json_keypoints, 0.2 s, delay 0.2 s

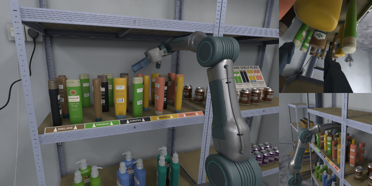R 556 185 1269, 9 82 -57, -99 11 0, 82. Base. Camera -294 428 1333, 93 -30 -22, -30 -95 1
{"arm": {"points": [544.8, 87.2, 1337.1, 606.3, 179.6, 1268.9, 504.9, 190.6, 1268.4]}, "base": [0.0, 0.0, 0.000]}

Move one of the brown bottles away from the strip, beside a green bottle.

{"arm": {"points": [550.1, 98.4, 1329.4, 609.6, 187.6, 1255.2, 508.0, 196.7, 1254.9]}, "base": [0.0, -0.2, 0.000]}
